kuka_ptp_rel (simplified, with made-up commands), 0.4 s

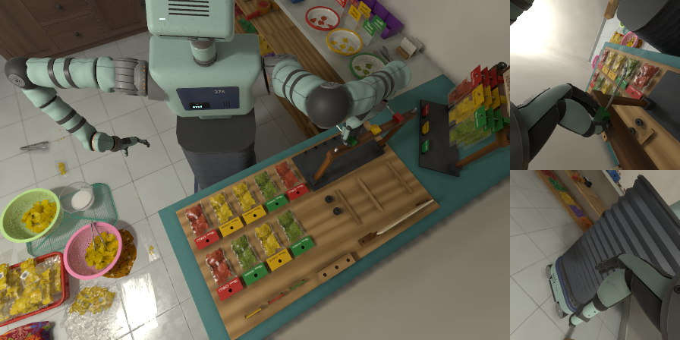R joints -29 95 -35 122 -81 41 40, 63 -379 711, 1 0 -100, -50 87 -1, 81, tips 13 -10 103, 18 89 104, 3 90 105. L joints 130 31 101 129 -49 -145 -143, 270 438 1071, 34 15 -93, -41 91 0, 18, tips 14 -24 105, 18 -55 105, 3 -54 105. Torso joints 220. Base. Camera 655 73 1749, -40 7 -91, 8 100 4

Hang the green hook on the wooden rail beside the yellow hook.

L: GRIP(15.5)
L: SET_thumb({thumb_x 0.0, thumb_y 7.0, thumb_z 1.7})
L: SET_index({index_x 0.0, index_y -3.6, index_z 1.8})
L: SET_middle({middle_x -0.2, middle_y -1.9, middle_z 0.9})
